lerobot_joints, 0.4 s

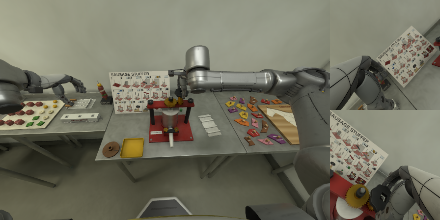R joints 75 55 -66 128 52 -91 88, 613 -118 283, 1 -1 -100, 100 -2 1, 64, tips 12 9 134, 26 89 135, 7 89 135, -12 47 60. L joints 49 105 -54 135 61 -38 51, 558 379 314, 17 -5 -98, -95 26 -17, 60, tips 12 -13 134, 25 -89 135, 7 -89 136, -11 -90 132. Torso joints 804. Base. Head -3 46. Camera 136 -3 643, 69 -4 -72, -5 -100 0
{"right_j1.pos": 74.5, "right_j2.pos": 54.7, "right_j3.pos": -65.9, "right_j4.pos": 128.2, "right_j5.pos": 52.0, "right_j6.pos": -91.3, "right_j7.pos": 88.2, "right_grip.pos": 62, "right_thumb_x.pos": 11.7, "right_thumb_y.pos": 8.5, "right_thumb_z.pos": 134.0, "right_index_x.pos": 25.7, "right_index_y.pos": 88.8, "right_index_z.pos": 135.3, "right_middle_x.pos": 7.1, "right_middle_y.pos": 89.0, "right_middle_z.pos": 135.2, "right_ring_x.pos": -11.6, "right_ring_y.pos": 46.9, "right_ring_z.pos": 60.1, "left_j1.pos": 49.4, "left_j2.pos": 105.3, "left_j3.pos": -54.3, "left_j4.pos": 135.2, "left_j5.pos": 61.3, "left_j6.pos": -37.8, "left_j7.pos": 51.4, "left_grip.pos": 58, "left_thumb_x.pos": 12.3, "left_thumb_y.pos": -12.5, "left_thumb_z.pos": 134.2, "left_index_x.pos": 25.2, "left_index_y.pos": -89.2, "left_index_z.pos": 135.3, "left_middle_x.pos": 6.6, "left_middle_y.pos": -88.7, "left_middle_z.pos": 135.7, "left_ring_x.pos": -11.3, "left_ring_y.pos": -89.7, "left_ring_z.pos": 131.8, "t1.pos": 803.5, "forward.pos": 0.0, "left.pos": 0.0, "turn_left.pos": 0.0, "pan.pos": -3.1, "tilt.pos": 46.0}

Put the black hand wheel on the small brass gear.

{"right_j1.pos": 74.0, "right_j2.pos": 54.5, "right_j3.pos": -66.2, "right_j4.pos": 128.1, "right_j5.pos": 51.3, "right_j6.pos": -91.0, "right_j7.pos": 88.2, "right_grip.pos": 48, "right_thumb_x.pos": 8.7, "right_thumb_y.pos": 29.5, "right_thumb_z.pos": 132.0, "right_index_x.pos": 24.6, "right_index_y.pos": 79.3, "right_index_z.pos": 134.4, "right_middle_x.pos": 7.5, "right_middle_y.pos": 78.0, "right_middle_z.pos": 133.2, "right_ring_x.pos": -11.1, "right_ring_y.pos": 46.1, "right_ring_z.pos": 60.5, "left_j1.pos": 49.4, "left_j2.pos": 105.3, "left_j3.pos": -54.3, "left_j4.pos": 135.2, "left_j5.pos": 61.3, "left_j6.pos": -37.8, "left_j7.pos": 51.4, "left_grip.pos": 58, "left_thumb_x.pos": 12.3, "left_thumb_y.pos": -11.8, "left_thumb_z.pos": 134.2, "left_index_x.pos": 25.2, "left_index_y.pos": -89.2, "left_index_z.pos": 135.3, "left_middle_x.pos": 6.6, "left_middle_y.pos": -89.5, "left_middle_z.pos": 135.5, "left_ring_x.pos": -11.2, "left_ring_y.pos": -89.9, "left_ring_z.pos": 131.9, "t1.pos": 803.6, "forward.pos": 0.0, "left.pos": -0.1, "turn_left.pos": 0.0, "pan.pos": -3.1, "tilt.pos": 46.0}
